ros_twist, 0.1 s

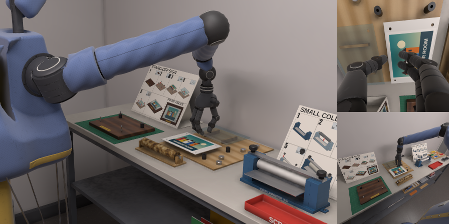R 795 -270 86, 0 1 -100, -98 21 1, 27, tips 0 -26 177, 15 24 178, -15 24 178. Camera -678 -1639 766, 64 71 -29, 74 -67 1

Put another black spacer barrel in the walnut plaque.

twist: {linear: {x: 0.054, y: -0.265, z: -0.004}, angular: {x: 0.01, y: -0.01, z: 0.58}}
gripper: {position: 0.028}
thumb: {thumb_x: 0.000, thumb_y: 0.000, thumb_z: 0.000}
index: {index_x: 0.000, index_y: 0.000, index_z: 0.000}
middle: {middle_x: 0.000, middle_y: 0.000, middle_z: 0.000}
